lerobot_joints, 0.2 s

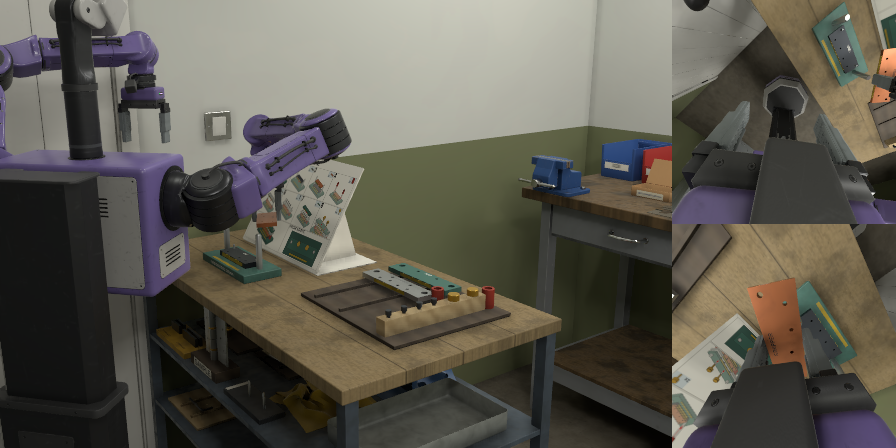R joints 118 40 64 94 -36 -104 -119, 521 -197 159, -6 -4 -100, -31 95 -2, 50. L joints 151 20 54 86 1 -110 83, 461 89 361, 0 0 -100, 0 -100 0, 94. Torso joints 750. Base. Camera -1212 -800 621, 94 23 -26, 23 -97 -1
{"right_j1.pos": 117.6, "right_j2.pos": 40.3, "right_j3.pos": 64.0, "right_j4.pos": 93.8, "right_j5.pos": -36.0, "right_j6.pos": -104.0, "right_j7.pos": -118.6, "right_grip.pos": 53, "left_j1.pos": 150.9, "left_j2.pos": 20.2, "left_j3.pos": 54.0, "left_j4.pos": 86.4, "left_j5.pos": 0.8, "left_j6.pos": -110.3, "left_j7.pos": 83.1, "left_grip.pos": 100, "t1.pos": 750.4, "forward.pos": 0.0, "left.pos": 0.0, "turn_left.pos": 0.0}

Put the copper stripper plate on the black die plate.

{"right_j1.pos": 110.8, "right_j2.pos": 30.9, "right_j3.pos": 71.5, "right_j4.pos": 84.5, "right_j5.pos": -37.5, "right_j6.pos": -103.6, "right_j7.pos": -135.3, "right_grip.pos": 42, "left_j1.pos": 151.0, "left_j2.pos": 20.3, "left_j3.pos": 54.0, "left_j4.pos": 86.4, "left_j5.pos": 0.9, "left_j6.pos": -110.4, "left_j7.pos": 83.1, "left_grip.pos": 100, "t1.pos": 749.8, "forward.pos": 0.1, "left.pos": 0.0, "turn_left.pos": 0.0}
